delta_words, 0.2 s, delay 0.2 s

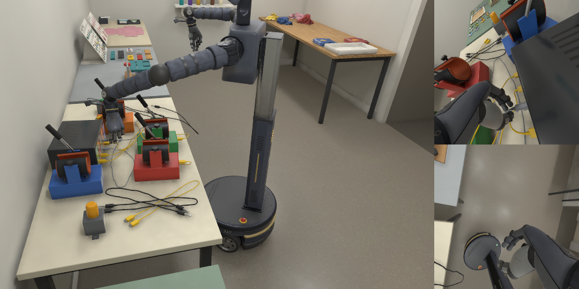R -135 580 2169, 5 74 -67, 35 62 71, 28, tips 15 25 125, 24 68 125, 6 69 125, -10 40 66, -22 39 60. L -482 826 1371, -13 98 16, -41 -20 89, 6, tips 15 -35 124, 23 -57 125, 6 -55 125, -10 -40 66, -21 -39 59. Base. Camera 1711, 2 52 85, 100 -4 0

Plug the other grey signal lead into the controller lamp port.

R right 0 open 1t500500500i500500500m500499500r500501499l500500499 L left 6 near 1 tipaway 0 close 6t500495500i500507500m500509500r500500500l500500500 B500500500
